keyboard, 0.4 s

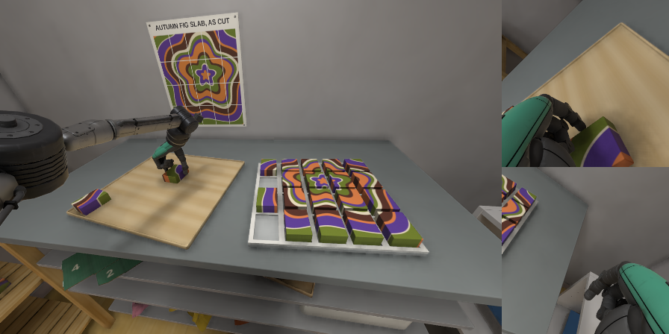R 471 162 134, 0 100 0, 31 0 95, 40, tips 15 9 124, 15 84 125, 6 44 74, -9 40 66, -21 39 60. L -296 351 564, 0 100 0, 96 0 -28, 44, tips 15 -7 124, 15 -87 125, 7 -43 74, -10 -40 66, -21 -39 59. Base. Head 18 21. Camera 388, -3 53 85, 100 6 0

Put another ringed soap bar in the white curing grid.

R> x1 L> x9 thumb 0 -6 0 index 0 5 0
